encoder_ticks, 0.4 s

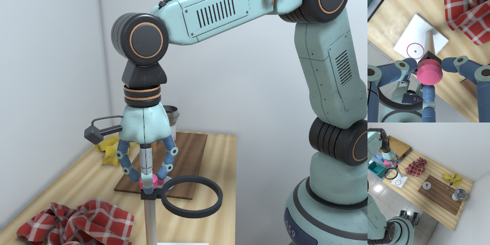R joints -11 13 85 -2 73 108, 477 88 241, -1 0 -100, -12 -99 0, 37, tips 0 -26 146, 23 14 146, -23 14 146. Torso joints 235. Base. Camera 519 531 535, -22 -90 -38, -97 24 0
1924,2199,3010,2027,2882,3278,37,0,-26,146,23,14,146,-23,14,146,235,0,0,2048

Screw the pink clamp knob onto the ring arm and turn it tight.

1924,2199,3011,2025,2883,2654,40,0,-28,147,25,14,146,-25,14,146,235,0,0,2048
